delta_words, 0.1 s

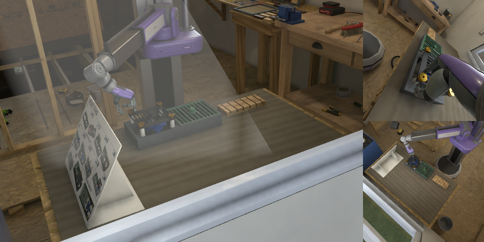R -286 747 1498, 0 100 0, 96 0 27, 21, tips 15 21 122, 14 78 123, 6 36 87, -9 31 78, -18 32 70. Base. Camera 870, -3 48 88, 100 7 0

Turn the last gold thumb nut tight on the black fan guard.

R left 2 near 1 tipaway 0 close 15t500500500i501486499m500500500r500499498l500500501
